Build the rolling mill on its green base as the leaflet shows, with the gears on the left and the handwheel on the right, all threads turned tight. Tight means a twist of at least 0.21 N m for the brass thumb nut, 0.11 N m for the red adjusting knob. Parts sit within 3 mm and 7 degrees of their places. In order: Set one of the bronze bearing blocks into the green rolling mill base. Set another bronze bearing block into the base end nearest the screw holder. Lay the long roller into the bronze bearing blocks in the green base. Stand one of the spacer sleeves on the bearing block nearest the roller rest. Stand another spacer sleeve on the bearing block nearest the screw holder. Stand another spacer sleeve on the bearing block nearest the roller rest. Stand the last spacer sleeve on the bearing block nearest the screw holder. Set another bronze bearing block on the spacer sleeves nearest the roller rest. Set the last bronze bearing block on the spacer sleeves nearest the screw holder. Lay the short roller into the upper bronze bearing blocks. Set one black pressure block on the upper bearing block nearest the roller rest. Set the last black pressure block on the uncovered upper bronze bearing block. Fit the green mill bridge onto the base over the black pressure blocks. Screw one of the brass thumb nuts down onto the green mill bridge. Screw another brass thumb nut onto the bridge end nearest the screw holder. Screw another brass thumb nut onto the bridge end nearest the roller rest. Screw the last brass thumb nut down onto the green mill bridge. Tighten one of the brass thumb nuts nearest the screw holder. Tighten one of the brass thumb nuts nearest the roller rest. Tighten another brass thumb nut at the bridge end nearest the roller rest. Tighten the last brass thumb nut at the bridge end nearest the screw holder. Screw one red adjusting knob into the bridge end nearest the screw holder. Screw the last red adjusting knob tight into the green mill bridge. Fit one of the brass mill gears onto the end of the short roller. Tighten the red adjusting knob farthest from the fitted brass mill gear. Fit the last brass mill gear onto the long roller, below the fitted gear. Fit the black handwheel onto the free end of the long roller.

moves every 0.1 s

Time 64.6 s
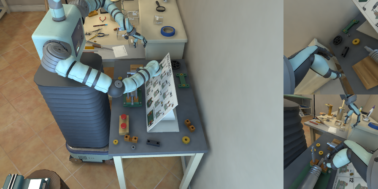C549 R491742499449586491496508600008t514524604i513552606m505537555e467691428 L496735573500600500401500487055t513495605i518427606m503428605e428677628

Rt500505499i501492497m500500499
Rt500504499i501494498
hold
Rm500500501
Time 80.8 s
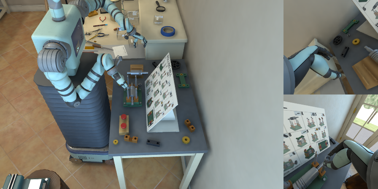C549 R478732470543589516535500406008t513524604i513551606m506538554e402733445 L496735573500600500401500487055t513495605i518427606m503428605e428677628

R497500499501500499500
R498503499
R499508499
R499511499e500500491
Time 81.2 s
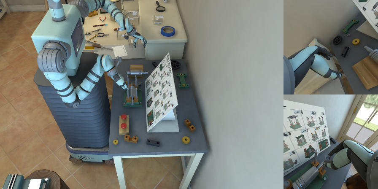C549 R477735470544588517535501406008t513524604i513551606m506538554e401734443 L496735573500600500401500487055t513495605i518427606m503428605e428677628

R499512499e500500490
R499511499e500500492
R499509499e500500494
R499506499e500500496
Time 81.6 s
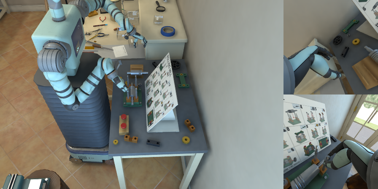C549 R477740470544588517535501406008t513524604i513551606m506538554e400734439 L496735573500600500401500487055t513495605i518427606m503428605e428677628

R499505499e500500497
R499503499e500499497
R499502499
hold
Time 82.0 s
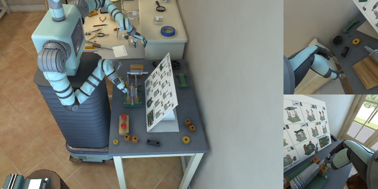C549 R477742470544588517535501406008t513524604i513551606m506538554e400734438 L496735573500600500401500487055t513495605i518427606m503428605e428677628

hold
hold
R499511499
R499523499
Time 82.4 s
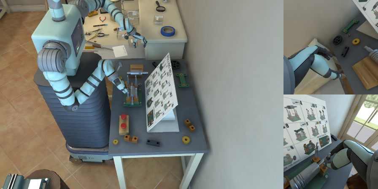C549 R477743470544588517535501406008t513524604i513551606m506538554e400734437 L496735573500600500401500487055t513495605i518427606m503428605e428677628

R499527498t501508499m500499501e500500486
R499525498t501509498i501491497e502499487
R499518499t501511498i501490497m500500499e502499492
R498510499t501512497i502489497e501499496
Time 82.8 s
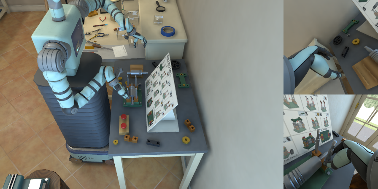C549 R478755470544588517535501406008t513524605i513551605m506537554e400733432 L496735573500600500401500487055t513495605i518427606m503428605e428677628

R498505499t501511497i502490497
R499501499t501507498i501494498
R499500499m500500501
R499500499
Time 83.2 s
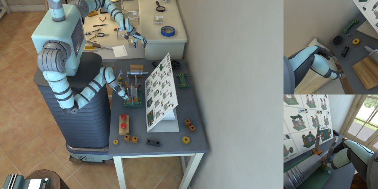C549 R477757470544588517535501406008t513524605i513551606m506538553e400733431 L496735573500600500401500487055t513495605i518427606m503428605e428677628

R499500499
hold
Ri501493498
Rt500509498i501491498
Rt500507498i501493498
Rt500502499i500498499
Rt500499500i500501500
Rt500499500i500502500
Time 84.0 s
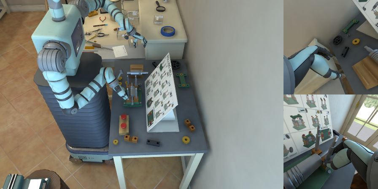C549 R477758470544588517535501406010t514523604i513552605m506538554e400733431 L496735573500600500401500487055t513495605i518427606m503428605e428677628

Rt500498500i500502500
Rt500498500i500502500
Rt500495500i500506500m500500501
Rt500497500m500499504
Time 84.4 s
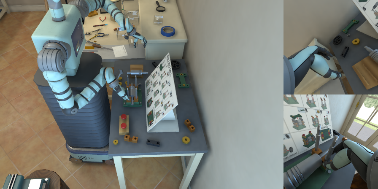C549 R477758470544588517535501406015t514519604i513557606m506538555e400733431 L496735573500600500401500487055t513495605i518427606m503428605e428677628

Rm500499506
Rt499500500m499499506
Lt500501500i499498500m500504499
Lt500506500i498492500m501516491
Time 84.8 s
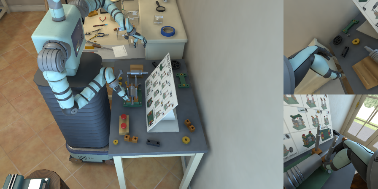C549 R477758470544588517535501406017t513519604i513559606m505536561e400733431 L496735573500600500401500487055t513495605i518427606m503429605e428677628

Rm500500501 Lt500512499i496487499m501532475
Lt500514498i496487498m502529463
Lm501517468
Rm500501501 Lt500506499m501505483
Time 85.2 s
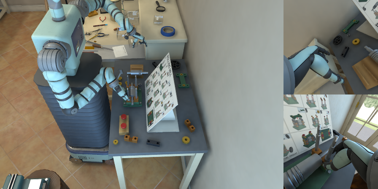C549 R477758470544588517535501406017t513519604i513560606m505536562e400733431 L496735573500600500401500487058t512508603i514412604m505462569e428677628

Lm500501493
hold
hold
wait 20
R499482499 L498508484493495498500t500491501i499510501
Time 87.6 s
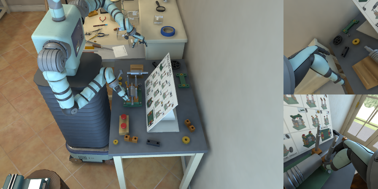C549 R477758470544588517535501406017t513519604i513560606m505537562e400733431 L496735573500600500401500487061t512511603i513411604m505463562e428677628

R499463499e499501515 L496518468485490495500t500485501i499515501
R499451499e501501522 L496525459482489493500t500485501i500516501
R502446498e506501526 L496528454482489493500t500488500i500514500e494551475
R513450492499495497500e518499511 L497529450484491494500t500487500i500508500e494551469
